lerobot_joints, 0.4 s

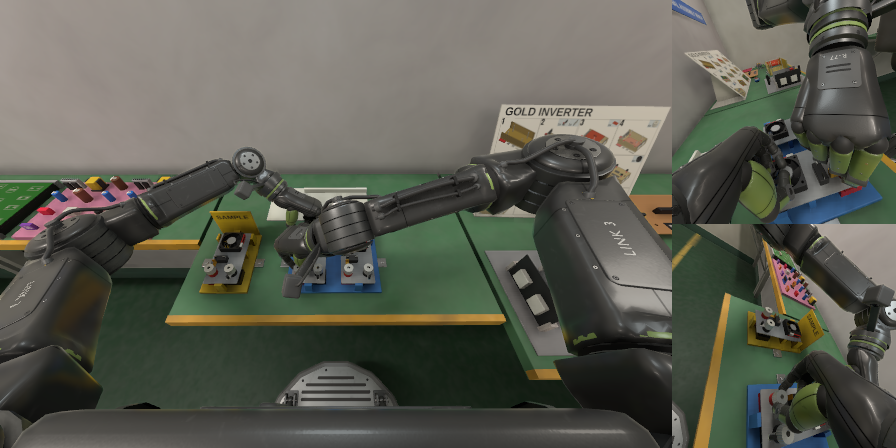R joints 93 18 -100 123 55 -58 59, 339 83 54, 0 1 -100, 54 84 1, 6, tips 14 32 124, 15 61 125, 7 45 63, -10 42 57, -22 42 51. L joints 70 36 -75 86 120 -72 -39, 421 59 42, -40 -14 -90, -6 99 -13, 0, tips 18 -38 106, 19 -56 108, 6 -44 74, -10 -40 66, -21 -39 60. Torso joints 330. Base. Head 0 50. Camera 98 0 490, 64 0 -77, 0 -100 0
{"right_j1.pos": 93.0, "right_j2.pos": 18.2, "right_j3.pos": -100.0, "right_j4.pos": 122.9, "right_j5.pos": 55.3, "right_j6.pos": -57.9, "right_j7.pos": 59.4, "right_grip.pos": 7, "right_thumb_x.pos": 13.6, "right_thumb_y.pos": 31.9, "right_thumb_z.pos": 124.1, "right_index_x.pos": 15.4, "right_index_y.pos": 61.1, "right_index_z.pos": 125.1, "right_middle_x.pos": 6.8, "right_middle_y.pos": 45.4, "right_middle_z.pos": 62.6, "right_ring_x.pos": -10.0, "right_ring_y.pos": 41.8, "right_ring_z.pos": 56.5, "right_little_x.pos": -21.8, "right_little_y.pos": 41.8, "right_little_z.pos": 50.7, "left_j1.pos": 70.0, "left_j2.pos": 36.3, "left_j3.pos": -75.0, "left_j4.pos": 85.9, "left_j5.pos": 120.2, "left_j6.pos": -72.0, "left_j7.pos": -39.5, "left_grip.pos": 0, "left_thumb_x.pos": 17.5, "left_thumb_y.pos": -37.9, "left_thumb_z.pos": 106.2, "left_index_x.pos": 18.7, "left_index_y.pos": -56.3, "left_index_z.pos": 107.6, "left_middle_x.pos": 6.4, "left_middle_y.pos": -43.5, "left_middle_z.pos": 73.8, "left_ring_x.pos": -9.7, "left_ring_y.pos": -40.3, "left_ring_z.pos": 65.8, "left_little_x.pos": -21.5, "left_little_y.pos": -39.2, "left_little_z.pos": 60.1, "t1.pos": 329.9, "forward.pos": 0.0, "left.pos": 0.0, "turn_left.pos": 0.0, "pan.pos": -0.1, "tilt.pos": 50.0}

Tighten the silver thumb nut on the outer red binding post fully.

{"right_j1.pos": 93.2, "right_j2.pos": 18.6, "right_j3.pos": -99.9, "right_j4.pos": 122.4, "right_j5.pos": 56.8, "right_j6.pos": -56.4, "right_j7.pos": 56.5, "right_grip.pos": 10, "right_thumb_x.pos": 13.6, "right_thumb_y.pos": 28.4, "right_thumb_z.pos": 124.2, "right_index_x.pos": 15.4, "right_index_y.pos": 64.3, "right_index_z.pos": 125.1, "right_middle_x.pos": 6.8, "right_middle_y.pos": 45.5, "right_middle_z.pos": 62.6, "right_ring_x.pos": -10.0, "right_ring_y.pos": 41.1, "right_ring_z.pos": 56.7, "right_little_x.pos": -21.5, "right_little_y.pos": 41.9, "right_little_z.pos": 50.5, "left_j1.pos": 69.4, "left_j2.pos": 36.1, "left_j3.pos": -75.2, "left_j4.pos": 85.5, "left_j5.pos": 120.1, "left_j6.pos": -71.8, "left_j7.pos": -40.1, "left_grip.pos": 1, "left_thumb_x.pos": 13.2, "left_thumb_y.pos": -33.8, "left_thumb_z.pos": 109.5, "left_index_x.pos": 18.7, "left_index_y.pos": -56.4, "left_index_z.pos": 107.6, "left_middle_x.pos": 6.4, "left_middle_y.pos": -43.6, "left_middle_z.pos": 73.6, "left_ring_x.pos": -9.7, "left_ring_y.pos": -40.3, "left_ring_z.pos": 65.6, "left_little_x.pos": -21.3, "left_little_y.pos": -39.2, "left_little_z.pos": 60.2, "t1.pos": 329.7, "forward.pos": 0.0, "left.pos": 0.2, "turn_left.pos": 0.0, "pan.pos": -0.1, "tilt.pos": 50.0}
